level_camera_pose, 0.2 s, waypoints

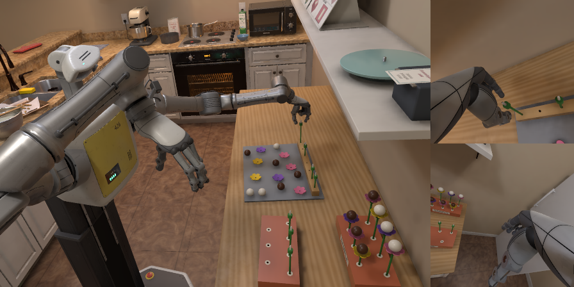R -123 428 578, 0 100 0, 81 0 -59, 104, tips 9 -10 133, 25 112 135, 7 113 135, -11 113 131. L 347 807 1429, 0 100 0, -97 0 -25, 20, tips 14 -25 134, 17 -76 135, 7 -47 80, -11 -44 71. Base. Camera 1776, -6 53 85, 99 11 0
R469607395500600500581500441104t500500500i500500500m500500500r500500500 L587702607500600500403500475020t500500500i500500500m500500500r500500500 B500500500

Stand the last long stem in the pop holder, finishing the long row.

R469607394500600500581500442104 L587704607500600500403500475016t501497500i500504500r500500499
